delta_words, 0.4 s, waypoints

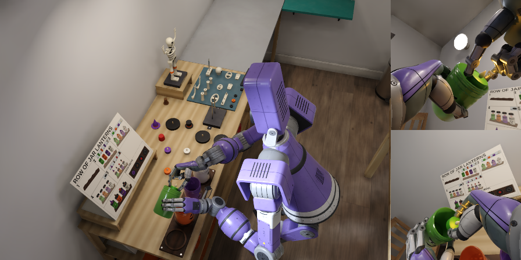R -159 1278 752, -45 47 -76, -87 -3 49, 19, tips 16 23 125, 15 69 125, 6 45 62, -10 43 56. L -191 1301 686, -99 10 9, 13 89 45, 75, tips 15 -2 125, 21 -91 126, 3 -92 125, -12 -92 121. Base. Camera 1552, -4 77 64, 100 6 0

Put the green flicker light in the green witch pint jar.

R right 0 open 5t501496500i500504500m500500501r500500500 L up 1 close 15t501479500i500509501m500505500r500503500 B500500500
